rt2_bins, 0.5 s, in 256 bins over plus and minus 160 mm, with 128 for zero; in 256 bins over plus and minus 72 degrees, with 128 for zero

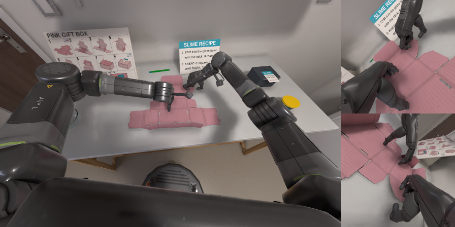R 606 -74 809, 16 0 -99, -13 99 -2, 26, tips 17 19 106, 16 76 108, 6 44 74, -10 40 66, -21 39 59. L 493 54 815, 1 0 -100, -100 0 -1, 88, tips 13 6 123, 21 -96 125, 4 -97 124, -12 -98 121, -28 -98 106. Base. Head 6 54. Camera 100 7 1326, 53 6 -85, 10 -99 -1

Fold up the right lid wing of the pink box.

0 126 142 123 147 128 131 186 128 128 128 128 128 128 128 128 128 128 128 128 128 128 128 128 128 128 128 128 128 32 128 128 128 128 128 128 128 128 128 128 128 128 128 128 128 128 128 128 128 128
